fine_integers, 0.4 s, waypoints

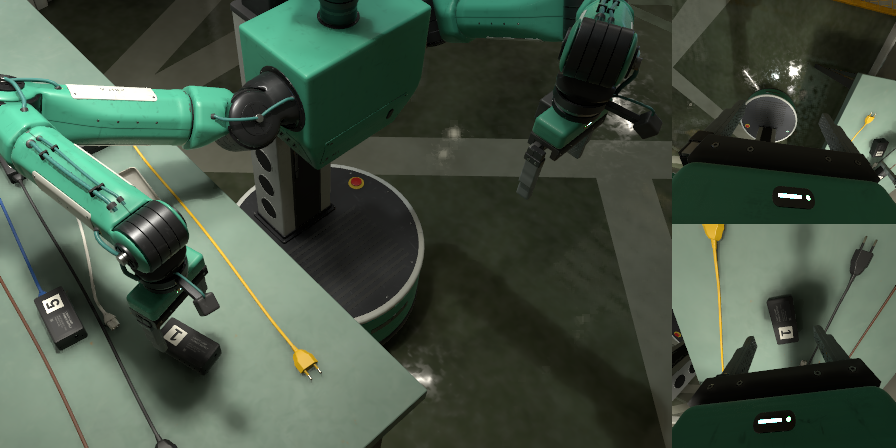R 328 -567 109, 1 0 -100, 29 -96 1, 85. L 574 -55 277, 0 0 -100, 0 -100 0, 110. Camera 847 -730 994, -45 41 -79, 67 75 1
32825,-56705,10885,31024,4582,111,8500,57438,-5504,27676,-31398,13,34,11000

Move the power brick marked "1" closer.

32488,-56867,6930,30996,4848,97,8500,57504,-5572,27650,-31398,10,30,11000
